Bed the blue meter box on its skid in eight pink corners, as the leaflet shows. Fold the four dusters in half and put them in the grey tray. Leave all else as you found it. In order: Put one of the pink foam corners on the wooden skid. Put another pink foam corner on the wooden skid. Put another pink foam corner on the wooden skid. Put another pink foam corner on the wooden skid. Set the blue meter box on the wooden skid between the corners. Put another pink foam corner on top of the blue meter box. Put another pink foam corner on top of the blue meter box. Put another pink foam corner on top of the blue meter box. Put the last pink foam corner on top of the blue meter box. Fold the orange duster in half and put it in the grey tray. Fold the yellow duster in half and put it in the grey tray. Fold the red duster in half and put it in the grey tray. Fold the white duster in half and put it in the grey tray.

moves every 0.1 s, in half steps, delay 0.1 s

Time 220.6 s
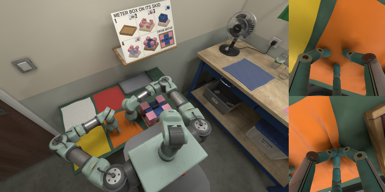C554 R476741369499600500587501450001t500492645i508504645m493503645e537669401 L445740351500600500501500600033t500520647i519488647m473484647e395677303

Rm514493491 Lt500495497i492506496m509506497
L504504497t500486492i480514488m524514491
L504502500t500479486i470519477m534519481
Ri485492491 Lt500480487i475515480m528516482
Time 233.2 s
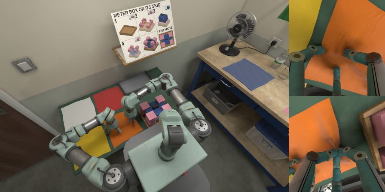C554 R476733369500600500587500450000t500493645i508504645m493503645e537663402 L444741351500600500500500600025t500517640i520489641m481489641e395677302

L503498499t500486496i485508494m514508494
L503502499t500490498i489505497m509505498
L503504499t500489497i487506495m510505497
L501506498t500484494i483509491m514508493
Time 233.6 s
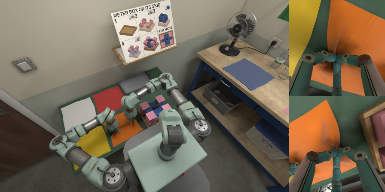C554 R476733369499600500587500450000t500493645i508504645m493503645e537663402 L445742351500600501500499600000t500506639i509495638m494497637e395677302

Lt500482493i481510489m516509491
Lt500481491i479512488m518510489
L500508496498500499500t500480490i478513486m519512487
Lt500480488i477514484m520513485
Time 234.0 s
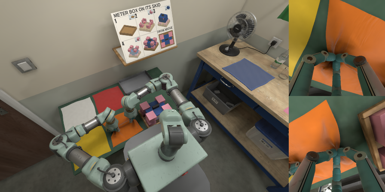C554 R476733369499600500587501450000t500493645i508504645m493503645e537663402 L445741352499600501500499600000t500503643i509494641m494495640e395677303

hold
Lt500480486
R501496498 L501508494
R501492498 L502504492m519515484
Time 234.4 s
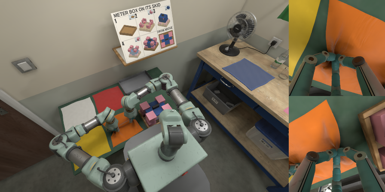C554 R476733370499600500587500450000t500493645i508504645m493503645e537663402 L444741352500600501500499600000t500502643i508494642m495493641e395677303

R503482499 L500494491
R503474499 L499482493
R503468499 L500470496i477514482
R503468499 L502462496
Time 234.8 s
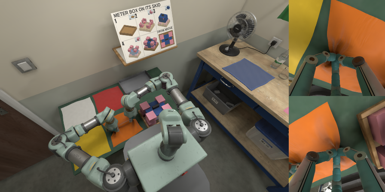C554 R476730370499600500587500450000t500493645i508504645m493503645e538660402 L444738351500600500500500600000t500502644i507495642m495493641e394675302

R503468499 L502460496
R503468499 L501460498m519515484
R503472499 L501466498t500501503i503499505m494501505
L503478499t500502503
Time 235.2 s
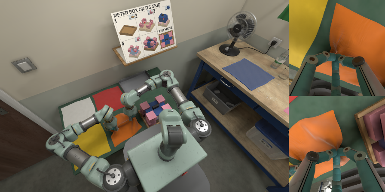C554 R476725370499600500587501450000t500493645i508504645m493503645e538655402 L444732351500600500500500600000t500503645i508495643m494493643e393671302

Li502499503m496501504
R503496499 L503496499i497502501m501502502
Li496502500m503502500
Li495503500m504503500
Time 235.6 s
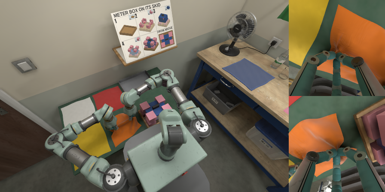C554 R476724370500600500587500450000t500493645i508504645m493503645e538655402 L444731351500600500500500600001t500505647i509495647m491494647e393670303

Li494503499m505503499
R503500499 Lt500507499i502499499m498499499
R503502499 L504498497500496500500t500515499i510494499m490495499
R503504499 L504498497500490500500t500520499i517490499m483490499
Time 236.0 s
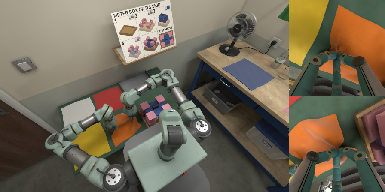C554 R476724370500600500587500450000t500493645i508504645m493503645e538655402 L444731351500600500499500600007t500512647i510495647m490494646e393671303

R501506498 L504498497500486500500t500525500i523487500m477487500
R501508498 L504500497500482500500t500524500i522487500m478487500
R502510496 L505500498500482500500
R504510497 L505500498500482500500
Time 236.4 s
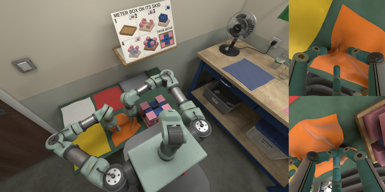C554 R476726370500600500587500450000t500493645i508504645m493503645e538656402 L444731351500600500489500599064t500541647i534480647m466480646e393672302

R503510499 L505498498500482500500
R503508499 L504498497500482500500
R501508498 L504498495500482500500
R501508498 L504500495500482500500
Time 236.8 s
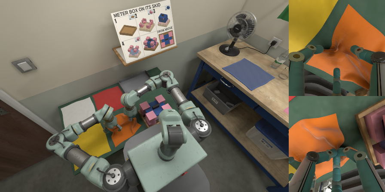C554 R476728370500600500587500450000t500493645i508504645m493503645e538658402 L445731350500600500478500598070t500543647i537479647m463478646e394673302

R501510498 L506500496500482500500
R503510499 L505498498499482502500
R503510499 L505498498499482502500
R503508499 L504498497500480500500
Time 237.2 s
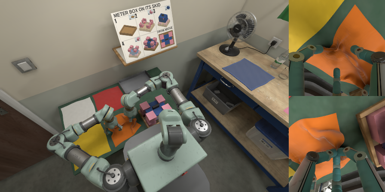C554 R476730370500600500587500450000t500493645i508504645m493503645e538660402 L445732350500600500467500594070t500543647i537479647m463478646e394674303

R501508498 L504500497500480500500
R501510498 L504498497500482500500
R502510496 L505498498500484500500
R503508499 L504498497500484500500
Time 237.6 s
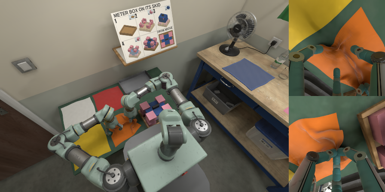C554 R476732369500600500587500450000t500493645i508504645m493503645e537661402 L446732350500600500456500590070t500543647i537479647m463478646e394675303

R503506499 L504500497500486500500
L504498497500490500500
hold
hold
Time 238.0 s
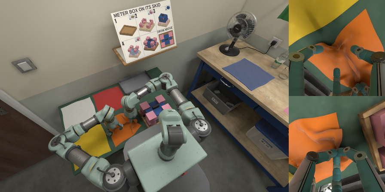C554 R476733370500600500587500450000t500493645i508504645m493503645e537662402 L446732350500600500450500587070t500543647i537479647m463478646e394676302

hold
hold
hold
R501498498
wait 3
L501504498
L501512498
L501520498501500503500
L503524499
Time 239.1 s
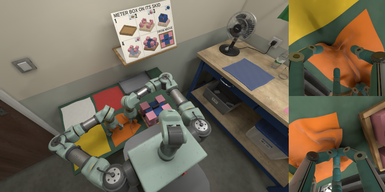C554 R476733369500600500587500450000t500493645i508504645m493503645e537662402 L446733349500600500450500587070t500543647i537479647m463478646e394677302

L503526499
L503526499
L501520498
L501512498
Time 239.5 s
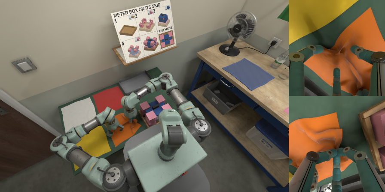C554 R476733369500600500587500450000t500493645i508504645m493503645e537662402 L446738350499600500450500587070t500543647i537479647m463478646e395680302

L501504498
hold
L503498499
hold
hold
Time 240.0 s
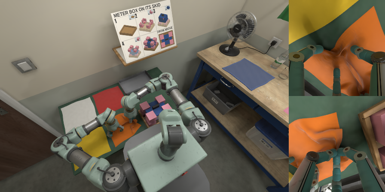C554 R476733369500600500587500450000t500493645i508504645m493503645e537662402 L446740349499600500450500587070t500543647i537479647m463478646e395681302

L503498499
L503500499
L503502499
L501504498
L501504498
L501504498
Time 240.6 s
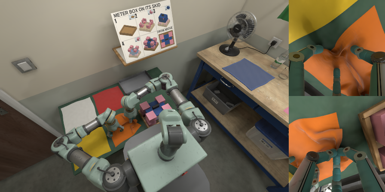C554 R476733369500600500587500450000t500493645i508504645m493503645e537662402 L446741349499600500450500587070t500543647i537479646m463478646e395681302

hold
L503504499
Lm500500501
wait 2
Lt500495500i496502501m504503501
L501502498m504503500
Lt500495500i496502500
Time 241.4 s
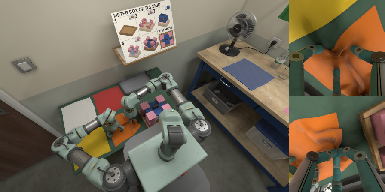C554 R476733369500600500587500450000t500493645i508504645m493503645e537662402 L446740349500600500450500587068t500541647i537479647m463479647e395681302

Lt500495500i495502500m505503500
Lt500495500
L502500501t500495500
Lt500494500i495502500m505503500
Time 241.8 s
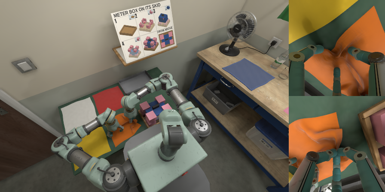C554 R476733369499600500587500450000t500493645i508504645m493503645e537662402 L446740349500600500450500587063t500535647i537479647m464480647e395681302

L500502500t500494500
Lt500494500i495502500m505503500
L501502498t500494500i495502500
Lt500494500m501501500
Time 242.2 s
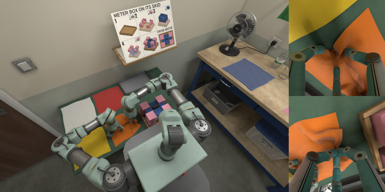C554 R476733369499600500587500450000t500493645i508504645m493503645e537662402 L446740350500600500450500587055t500528647i534481647m466480647e395681302

Lt500494500i495503500
Lt500494499i495503499m501501499
Lt500494500
R503498499 Lt500495500i495503500
